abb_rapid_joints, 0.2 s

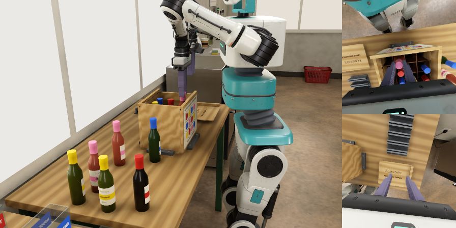R joints 122 107 -108 127 -89 106 37, 267 -453 242, 0 0 -100, -26 -97 0, 50. L joints 119 -5 -109 103 -64 65 -98, 309 -79 227, 0 0 -100, 25 97 0, 26. Torso joints 397. Base. Camera 284 1287 614, 6 -94 -34, -100 -5 -3
T_ROB_R: MoveAbsJ [122.3,106.9,-107.9,127.4,-89.1,105.8,37.0], vmax, fine, tool0;
T_ROB_R: g_MoveTo 49.7;
T_ROB_L: MoveAbsJ [119.3,-4.9,-109.4,102.7,-63.5,64.7,-98.1], vmax, fine, tool0;
T_ROB_L: g_MoveTo 26.2;
Set_torso [397.5];
Set_base [0.0,0.0,0.0];

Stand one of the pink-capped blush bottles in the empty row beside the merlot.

T_ROB_R: MoveAbsJ [122.3,107.0,-107.9,127.4,-89.1,105.8,37.0], vmax, fine, tool0;
T_ROB_L: MoveAbsJ [117.3,-6.1,-111.7,102.8,-65.9,62.4,-97.0], vmax, fine, tool0;
T_ROB_L: g_MoveTo 0.0;
